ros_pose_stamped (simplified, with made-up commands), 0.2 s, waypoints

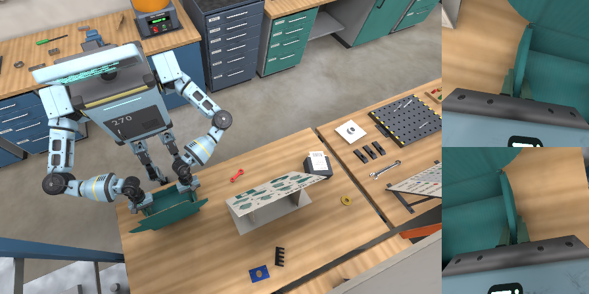R 505 -103 41, 47 0 -88, 1 -100 0, 9. L 510 137 33, 48 1 -88, 0 -100 -1, 9. Base. Camera 885 180 1151, -47 16 -87, 39 92 -4
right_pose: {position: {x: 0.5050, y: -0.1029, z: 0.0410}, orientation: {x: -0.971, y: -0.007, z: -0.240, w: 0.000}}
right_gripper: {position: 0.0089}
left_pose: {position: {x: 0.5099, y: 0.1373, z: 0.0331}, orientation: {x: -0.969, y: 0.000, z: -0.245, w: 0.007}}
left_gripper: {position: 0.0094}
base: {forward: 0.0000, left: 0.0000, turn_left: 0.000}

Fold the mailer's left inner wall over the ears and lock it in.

right_pose: {position: {x: 0.5052, y: -0.1051, z: 0.0351}, orientation: {x: -0.971, y: -0.014, z: -0.240, w: -0.004}}
right_gripper: {position: 0.0000}
left_pose: {position: {x: 0.5096, y: 0.1412, z: 0.0097}, orientation: {x: -0.970, y: -0.002, z: -0.240, w: 0.039}}
left_gripper: {position: 0.0073}
base: {forward: 0.0001, left: -0.0001, turn_left: 0.000}
